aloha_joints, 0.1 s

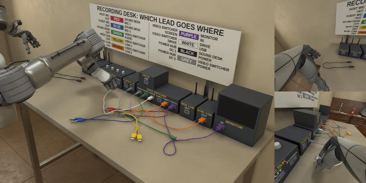R joints 101 12 -110 59 -98 88 -15, 708 -12 904, 42 0 -91, 0 -100 0, 2, tips 17 38 123, 18 64 124, 7 49 68, -11 47 60. L joints 65 117 -64 123 -101 47 -95, 501 438 1093, 27 -32 -91, -77 -64 0, 104, tips 9 10 133, 25 -112 135, 6 -113 135, -11 -113 131. Torso joints 700. Base. Camera -237 -1087 1609, 65 61 -45, 68 -73 0
[1.141, 2.050, -1.122, 2.148, -1.757, 0.828, -1.664, 1.00, 0.009, 0.010, 0.133, 0.025, -0.112, 0.135, 0.006, -0.113, 0.135, -0.011, -0.113, 0.131, 1.762, 0.217, -1.926, 1.024, -1.702, 1.529, -0.270, 0.02, 0.017, 0.038, 0.123, 0.018, 0.064, 0.124, 0.007, 0.049, 0.068, -0.011, 0.047, 0.060, 0.700, 0.000, 0.000, 0.000]

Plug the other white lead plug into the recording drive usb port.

[1.141, 2.050, -1.122, 2.148, -1.757, 0.828, -1.664, 1.00, 0.009, 0.010, 0.133, 0.025, -0.112, 0.135, 0.006, -0.113, 0.135, -0.011, -0.113, 0.131, 1.732, 0.184, -1.934, 0.990, -1.716, 1.513, -0.259, 0.00, 0.018, 0.049, 0.119, 0.020, 0.053, 0.119, 0.007, 0.049, 0.067, -0.011, 0.046, 0.060, 0.700, 0.000, 0.000, 0.000]
